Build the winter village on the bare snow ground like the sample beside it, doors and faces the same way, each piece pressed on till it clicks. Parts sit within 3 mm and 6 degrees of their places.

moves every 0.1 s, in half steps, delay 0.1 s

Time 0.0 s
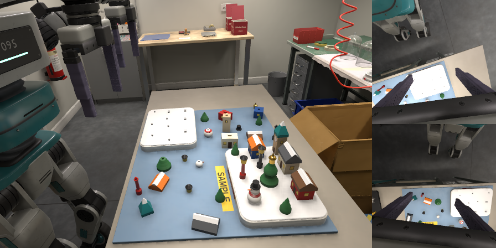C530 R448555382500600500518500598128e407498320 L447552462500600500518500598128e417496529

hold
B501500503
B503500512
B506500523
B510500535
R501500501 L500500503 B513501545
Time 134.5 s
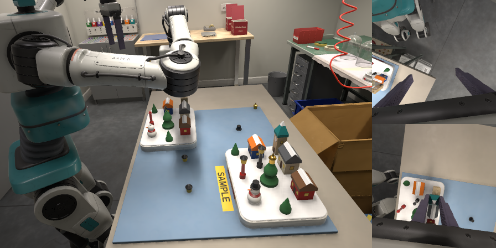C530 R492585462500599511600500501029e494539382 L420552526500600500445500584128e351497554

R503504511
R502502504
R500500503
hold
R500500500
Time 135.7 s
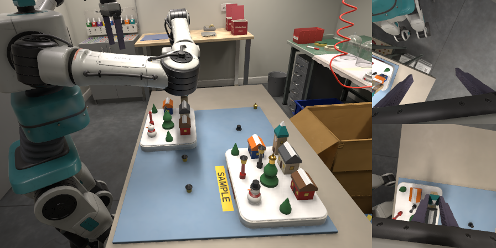C530 R493588466500599513600500501029e494541384 L420552526500600500445500584128e351497554

R500510500
R500506500
hold
hold
R500512500
R500520500
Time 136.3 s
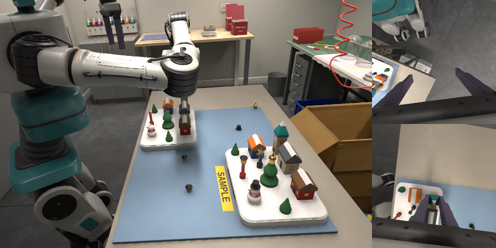C530 R493590466500599513600500501029e494541384 L420552526500600500445500584128e351497554

R500520500
hold
hold
R500510500
R500502500500500500510
R500500500500500500509
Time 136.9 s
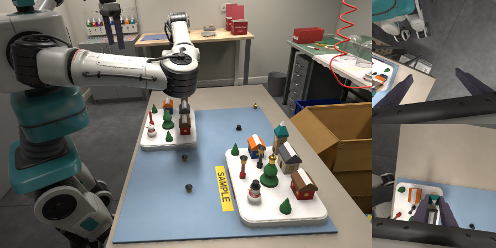C530 R493590466500599512600500501029e494541384 L419552526500600500445500584128e351497554

hold
hold
hold
hold
R500496500
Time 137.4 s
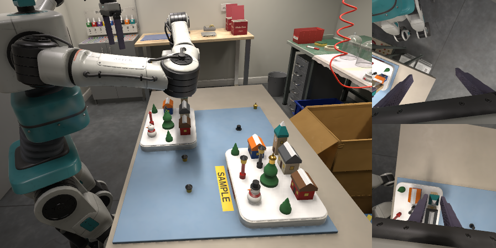C530 R493590466500599512600500501038e494541384 L420552526500600500445500584128e351497554

R499474499
R500452492
R502446460497502500500
R503450423497504500493e502458433
R503466401497504500500e496462411
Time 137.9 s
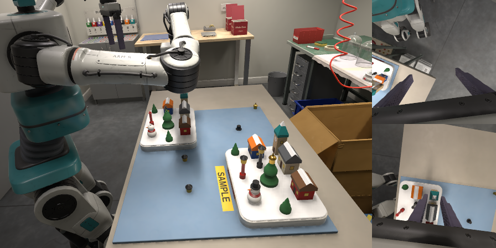C530 R493580460500599512600500500038e495535377 L420552527500600500445500584128e351497554

R501480394496504502500
R502490392496504502500
R504494391494504500500
R502496390494506500500
R502498390496506502500
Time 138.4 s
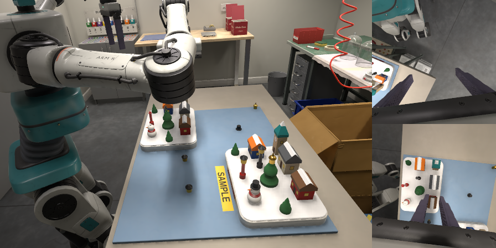C530 R494575430501600509600499495031e488532350 L420552526500600500445500584128e351497554

R502500390496504502500
R501502391496504502500
R502504392496504502500
R502508392494504500500
R502516392494504500500
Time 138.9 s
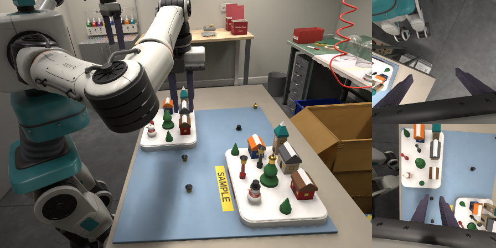C530 R494576400501600506600500491031e469528325 L420552526500600500445500584128e351497554

R502524395496506502500
R502536398496506502500
R503550404496504502500e421482459
R503566421494504500500e435486469
R502576436496504499500e456488483
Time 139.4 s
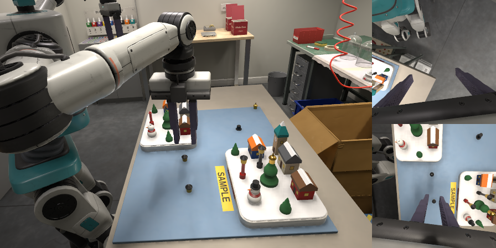C530 R495586372500600503599500486031e447523311 L419552526500600500445500584128e351497554

R500576459497504500500
R501568479497504500500
R501552490
R500532497
R499516499
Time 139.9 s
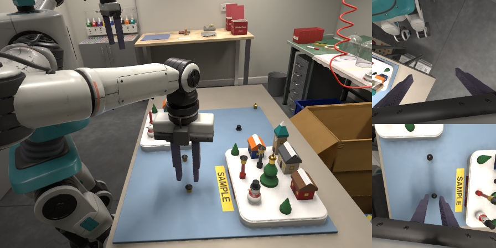C530 R495604364500600500599500484031e445521310 L420552526500600500445500584128e351497554

hold
hold
hold
R501514501500502500500
R501530501
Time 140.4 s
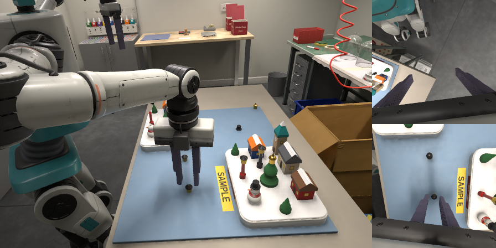C530 R495605364500600500599500483031e445521310 L420552526500600500445500584128e351497554

R500532500
R501524499
R500514500
hold
hold
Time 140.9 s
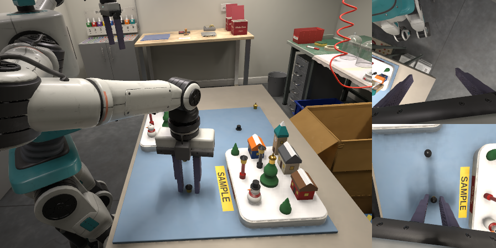C530 R495612364500600500598500483031e447521311 L420552526500600500445500584128e351497554

R500498500500500500469
hold
hold
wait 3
R500498500
R500478503
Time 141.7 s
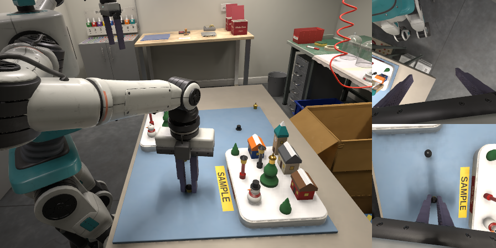C530 R495612364500600500598500483017e446521311 L420552526500600500445500584128e351497554

R497452506500502500500
R489430520500504500500
R483418539500504500500e506510503
R475426559499506501500e527518509
R467442576499506501500e549522518
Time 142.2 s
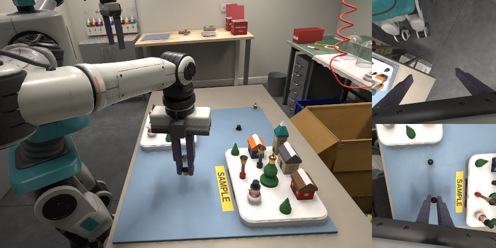C530 R492595370501600500598499480017e447523311 L419552526500600500445500584128e351497554

R463460589499504501500
R462474593501504501500
R459486596501506501500
R458492598501506501500
R458496598500506500500
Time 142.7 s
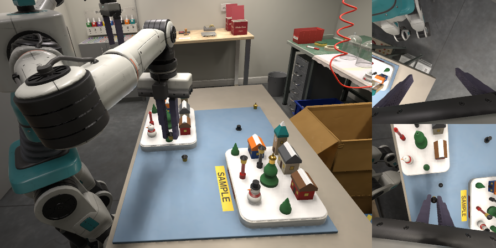C530 R483587392500600499597500475017e464527320 L420552526500600500445500584128e351496554

R459500596500506500500
R459502596501506501500
R458502598501506501500
R458502598503506500500
R461504595501506499500e545508616
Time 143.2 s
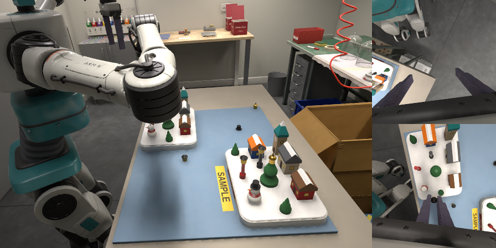C530 R470587422500600499595500470017e489536354 L420552526500600500445500584128e351496554

R463506583
R470506570501504501500e519496579
R480508547e509488552
R489508526e504492525
R495504511e502496507
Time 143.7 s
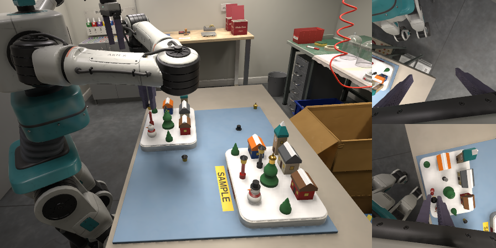C530 R462588440500600499594500466017e494534374 L420552526500600500445500584128e351497554

R497502503
R500502500
hold
R500500500
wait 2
R500504500
R500510500
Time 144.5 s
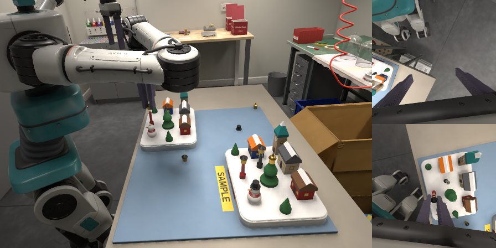C530 R462589441500600500594500466017e494534375 L420552526500600500445500584128e351497554

R500512500
R500512500
R500512500
R500512500
R500512500
